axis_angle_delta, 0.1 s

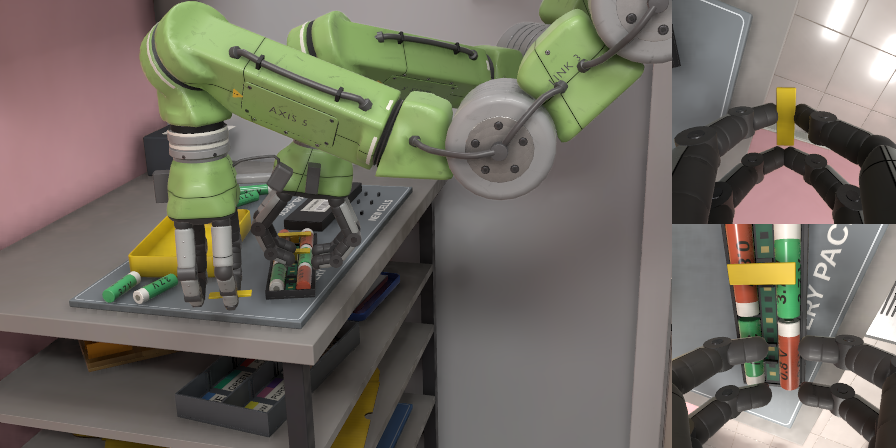R 400 49 39, 17 4 -98, -96 -23 -17, 19, tips 19 -17 131, 18 17 130, -18 17 130, -18 -17 130. L 454 197 62, 0 0 -100, -23 97 0, 7, tips 18 12 146, 18 -11 146, -18 -4 145, -18 5 145. Base. Camera 117 1002 425, 23 -92 -32, -97 -23 -5

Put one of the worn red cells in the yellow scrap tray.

right position: 0.0 0.0 -1.0; gripper: 1.8; thumb: 0.0 0.0 0.0; index: 0.0 0.0 0.0; middle: 0.0 0.0 0.0; ring: 0.0 -0.1 0.0
left position: 0.0 0.0 0.0; gripper: 0.0; thumb: 0.0 -2.0 -1.0; index: 0.0 2.9 -1.6; middle: 0.0 2.5 -1.5; ring: 0.0 -2.5 -1.5
base: 0.0 0.0 0.0
